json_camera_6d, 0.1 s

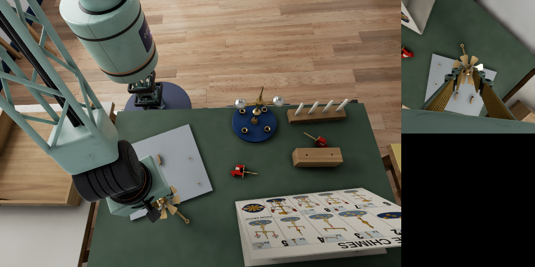R -122 202 681, 9 41 91, -88 45 -12, 32. Camera 1602, -10 -41 -91
{"arm": {"position": [-0.122, 0.202, 0.681], "rotation": [0.460, 0.789, -0.407, -0.884, 0.453, -0.120], "gripper": 0.032}}

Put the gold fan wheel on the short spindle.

{"arm": {"position": [-0.122, 0.201, 0.680], "rotation": [0.459, 0.786, -0.415, -0.884, 0.453, -0.119], "gripper": 0.009}}
